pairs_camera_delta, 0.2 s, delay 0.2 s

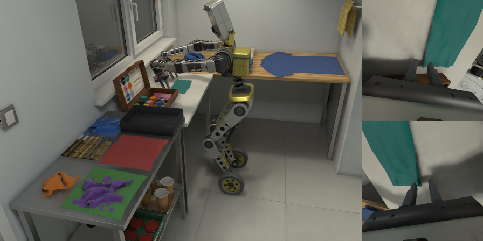R -52 -368 2631, 41 84 34, -87 26 41, 29. L -114 -255 2431, 42 84 34, 87 -26 -42, 26. Base. Camera 959, -5 -88 -48

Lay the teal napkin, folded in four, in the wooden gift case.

R: position x=-1 y=-28 z=-16 rotation rx=+2.0 ry=-3.6 rz=+6.4 grip=+5 | L: position x=-1 y=-28 z=-16 rotation rx=+2.0 ry=-3.9 rz=+6.2 grip=+8 | base forward=+0 left=+0 turn_left=+0.0
